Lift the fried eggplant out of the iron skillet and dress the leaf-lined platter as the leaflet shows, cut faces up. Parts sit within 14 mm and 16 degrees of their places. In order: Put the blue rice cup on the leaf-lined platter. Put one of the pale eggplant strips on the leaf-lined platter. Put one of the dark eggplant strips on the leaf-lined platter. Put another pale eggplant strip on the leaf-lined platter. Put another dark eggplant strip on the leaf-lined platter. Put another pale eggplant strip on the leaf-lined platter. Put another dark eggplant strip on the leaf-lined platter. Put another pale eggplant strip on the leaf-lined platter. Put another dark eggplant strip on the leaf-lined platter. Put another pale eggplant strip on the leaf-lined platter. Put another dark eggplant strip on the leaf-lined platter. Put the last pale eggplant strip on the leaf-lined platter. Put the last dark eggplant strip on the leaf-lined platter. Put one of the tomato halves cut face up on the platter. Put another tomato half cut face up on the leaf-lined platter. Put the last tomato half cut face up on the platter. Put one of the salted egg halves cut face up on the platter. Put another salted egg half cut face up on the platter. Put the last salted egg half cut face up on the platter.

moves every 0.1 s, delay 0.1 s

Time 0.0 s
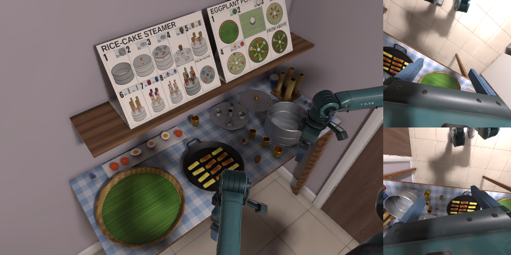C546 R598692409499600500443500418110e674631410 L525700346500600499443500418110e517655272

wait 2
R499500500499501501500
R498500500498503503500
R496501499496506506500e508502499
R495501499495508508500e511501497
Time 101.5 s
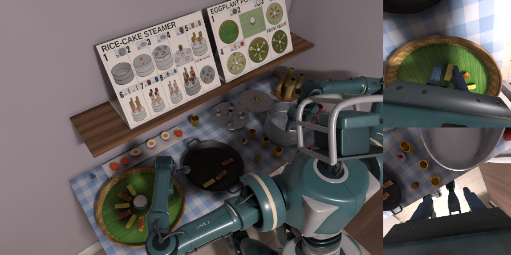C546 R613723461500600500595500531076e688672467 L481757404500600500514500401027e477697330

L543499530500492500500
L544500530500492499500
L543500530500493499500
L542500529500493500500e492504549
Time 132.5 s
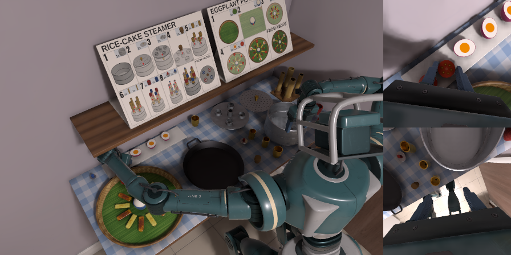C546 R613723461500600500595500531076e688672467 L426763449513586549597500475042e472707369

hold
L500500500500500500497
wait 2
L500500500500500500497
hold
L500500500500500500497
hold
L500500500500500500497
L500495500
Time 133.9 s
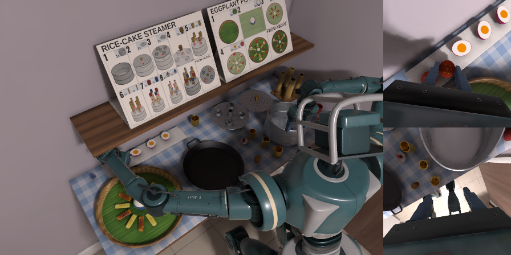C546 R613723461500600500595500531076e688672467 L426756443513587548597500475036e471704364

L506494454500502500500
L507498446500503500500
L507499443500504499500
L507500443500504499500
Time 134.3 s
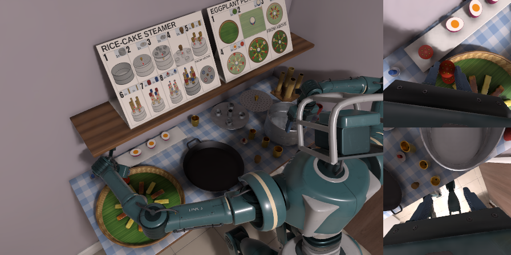C546 R613723461500600500595500531076e688672467 L429755420515587548596500470036e473699343

L508501443500503499500
L507501443500503500500e514486461
L507500444500504500500e516489465
L507500444499504499500
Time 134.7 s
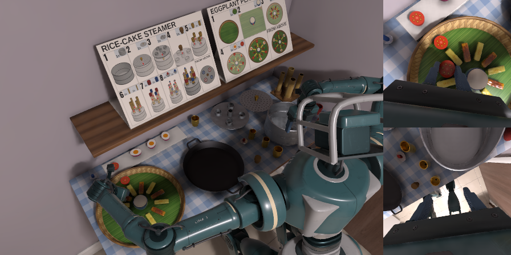C546 R613723461500600500595500531076e688672467 L432755398516586548594501466036e480693325

L507500443499503499500
L507501444500503500500
L508502445500503500500
L506505455500503499500
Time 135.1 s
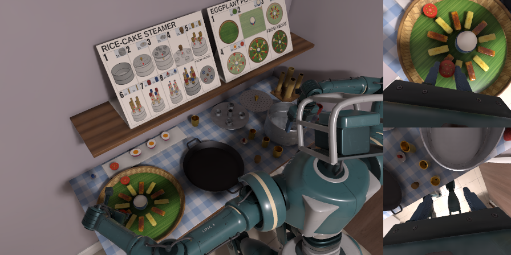C546 R613723461500600500595500531076e688672467 L435755375519587547593501462036e488688313

L504510467
L502511483499501500500e503505495
L501506492e502503497
hold
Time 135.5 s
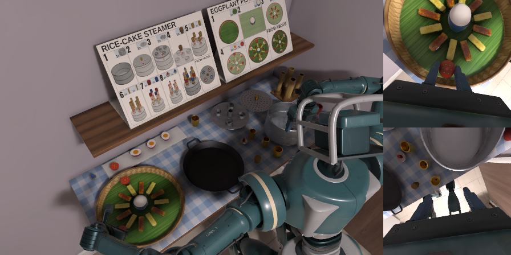C546 R613723461500600500595500531076e688672467 L436759365520587546592500460036e490689310

hold
hold
L501505501
L502510501
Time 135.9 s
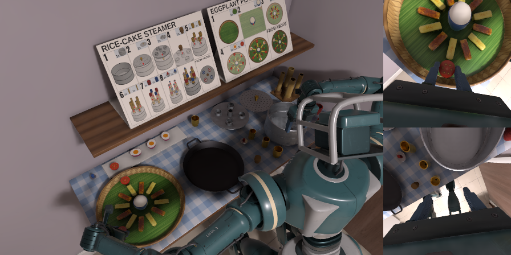C546 R613723461500600500595500531076e688672467 L436759365520587546592500460036e490689310

L502512501
L501511500
L500507500
L500503500500500500509
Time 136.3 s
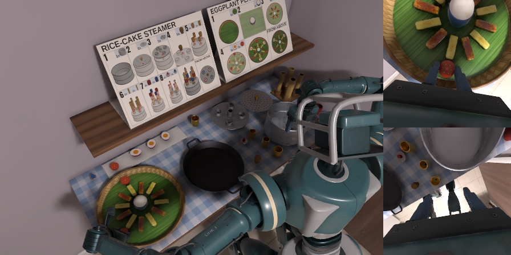C546 R613723461500600500595500531076e688672467 L436763365520587546592500461036e490689311

L500502500
hold
hold
hold
hold
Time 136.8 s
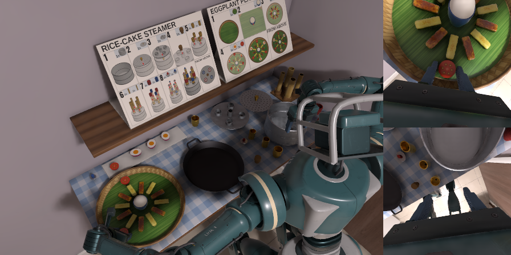C546 R613723461500600500595500531076e688672467 L436764365520587546592500460045e489689311

L500492500
L499483501
L497481509500499500500
L495485521500497500507
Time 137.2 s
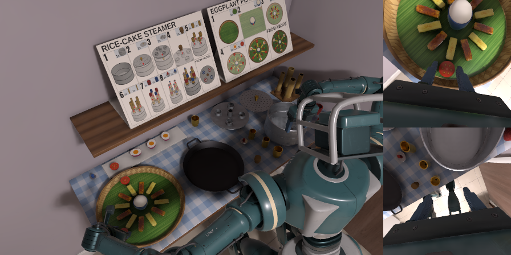C546 R613723461500600500595500531076e688672467 L436758368519587546592500462045e490688311

L491491535500494500500
L487495545500491500500
L485498551501489500500
L485500552501489500500
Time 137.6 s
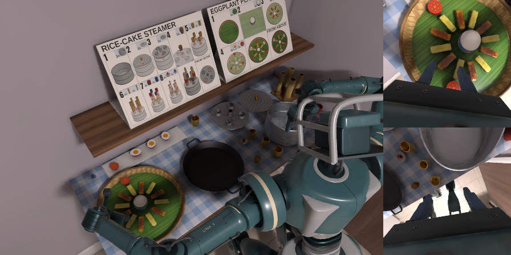C546 R613723461500600500595500531076e688672467 L431756385514587548596500472052e484689318

L485500553500489500500
L485500552500489500500
L485500553500489501500
L485500552500490501500
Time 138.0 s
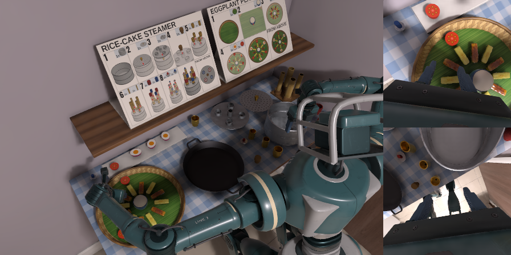C546 R613723461500600500595500531076e688672467 L425756408506587549599499488052e477695332

L485499552501490501500
L485499552501489500500
L485500551500489500500
L486501547500490501500e493509544
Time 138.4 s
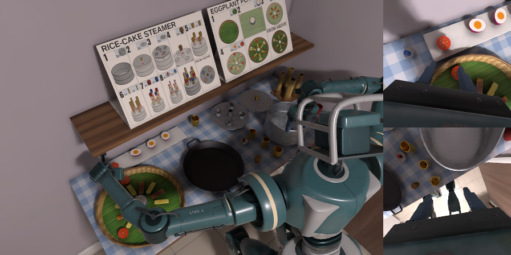C546 R613723461500600500595500531076e688672467 L418756430499587550600499504052e472702350

L489502536500493501500
L492503525500495501500
L496503512
L498501504
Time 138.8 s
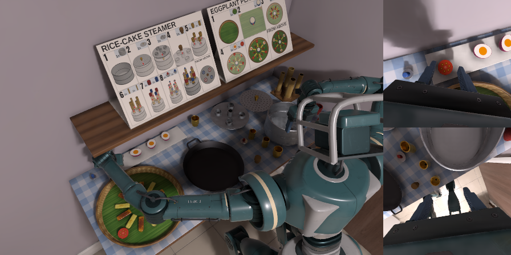C546 R613723461500600500595500531076e688672467 L415757442495587549599499512052e471704361

hold
hold
L500505499
L499510498
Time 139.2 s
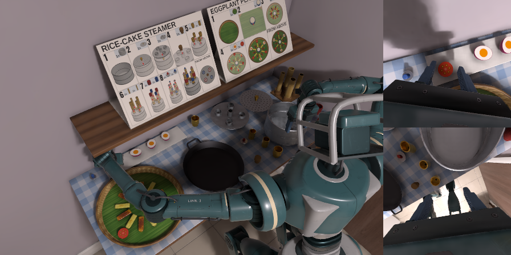C546 R613723461500600500595500531076e688672467 L415758442494587549599500512052e471704362

L499513499
L500512500500500500497
L500508500
L500503500500500500497
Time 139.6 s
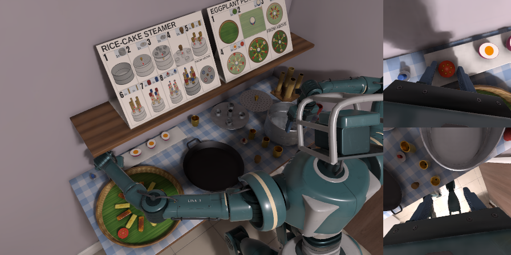C546 R613723461500600500595500531076e688672467 L415763442494587549599500512049e471706362

hold
L500500500500500500497
hold
L500500500500500500497
